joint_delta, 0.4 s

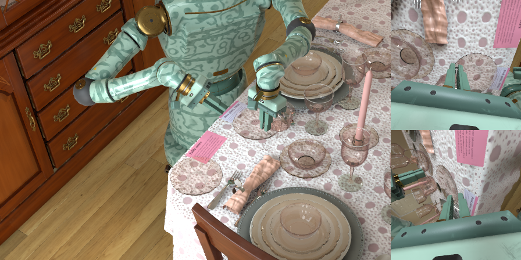R joints 62 61 -40 143 77 -65 129, 520 -127 52, 53 64 -56, -35 -43 -83, 13. L joints 116 -8 -71 44 123 -125 28, 674 -44 79, 4 -7 -100, -92 -39 -1, 6. Torso joints 88. Camera 1952 -614 1400, -70 19 -69, 34 94 -8

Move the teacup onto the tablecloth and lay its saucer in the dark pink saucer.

R498499499499498501499500 L491502469623536514550494 T501
